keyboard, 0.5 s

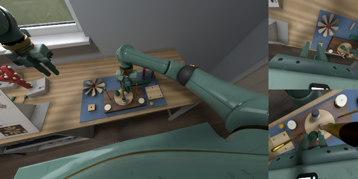R -40 467 288, 0 95 -30, -100 0 -1, 30. L -377 309 279, 0 100 0, 98 0 21, 26. Base. Camera 568, 0 85 52, 100 0 0

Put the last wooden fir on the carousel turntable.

R> f4 s1 x30
